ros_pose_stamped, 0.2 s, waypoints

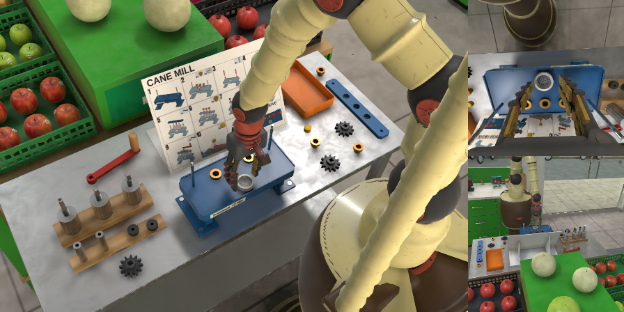R 421 121 142, 0 0 -100, 4 100 0, 60. Base. Camera -171 591 1233, 48 -36 -80, -56 -83 3
pose: {position: {x: 0.4206, y: 0.1210, z: 0.1416}, orientation: {x: -0.018, y: -1.000, z: -0.002, w: 0.000}}
gripper: {position: 0.0602}
base: {forward: 0.0000, left: 0.0000, turn_left: 0.000}

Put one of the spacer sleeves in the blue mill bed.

pose: {position: {x: 0.4133, y: 0.1582, z: 0.1535}, orientation: {x: -0.019, y: -1.000, z: 0.000, w: -0.001}}
gripper: {position: 0.0482}
base: {forward: 0.0000, left: 0.0001, turn_left: 0.000}
